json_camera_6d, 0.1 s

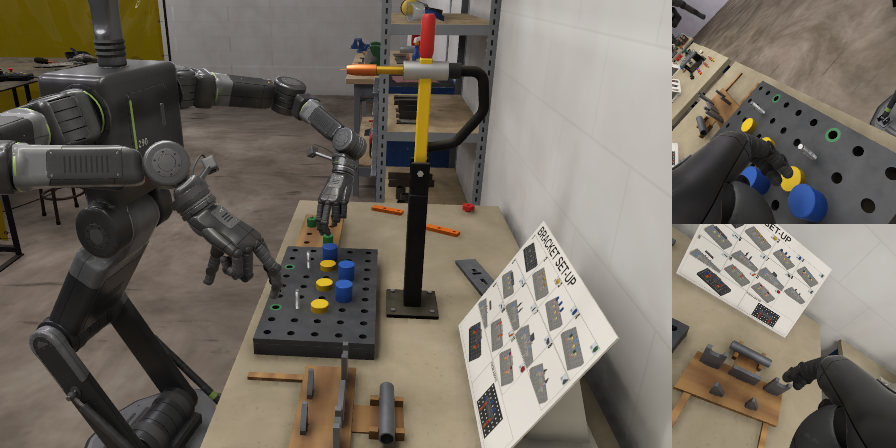R -153 97 929, 0 92 39, 96 11 -25, 96, tips 15 -12 123, 24 105 124, 6 106 125, -10 40 66, -22 39 60. L -16 6 1486, 0 92 39, 37 -36 85, 45, tips 15 -16 124, 23 -77 126, 7 -77 125, -10 -40 66, -21 -39 60. Base. Camera 670, 0 -92 -39
{"right": {"position": [-0.153, 0.097, 0.929], "rotation": [0.275, -0.372, 0.887, 0.961, 0.110, -0.252], "gripper": 0.096, "thumb": [0.015, -0.012, 0.123], "index": [0.024, 0.105, 0.124], "middle": [0.006, 0.106, 0.125], "ring": [-0.010, 0.040, 0.066], "little": [-0.022, 0.039, 0.060]}, "left": {"position": [-0.016, 0.006, 1.486], "rotation": [-0.927, -0.143, 0.346, 0.374, -0.363, 0.853], "gripper": 0.045, "thumb": [0.015, -0.016, 0.124], "index": [0.023, -0.077, 0.126], "middle": [0.007, -0.077, 0.125], "ring": [-0.010, -0.040, 0.066], "little": [-0.021, -0.039, 0.060]}, "base": [0.000, 0.000, 0.000]}

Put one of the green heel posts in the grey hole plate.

{"right": {"position": [-0.154, 0.097, 0.929], "rotation": [0.275, -0.370, 0.887, 0.961, 0.110, -0.252], "gripper": 0.096, "thumb": [0.015, -0.012, 0.123], "index": [0.023, 0.106, 0.124], "middle": [0.006, 0.106, 0.125], "ring": [-0.009, 0.040, 0.066], "little": [-0.021, 0.039, 0.060]}, "left": {"position": [-0.019, -0.007, 1.541], "rotation": [-0.860, -0.199, 0.469, 0.510, -0.329, 0.795], "gripper": 0.041, "thumb": [0.015, -0.020, 0.124], "index": [0.024, -0.075, 0.125], "middle": [0.007, -0.075, 0.125], "ring": [-0.010, -0.040, 0.066], "little": [-0.021, -0.039, 0.060]}, "base": [0.000, 0.000, 0.000]}
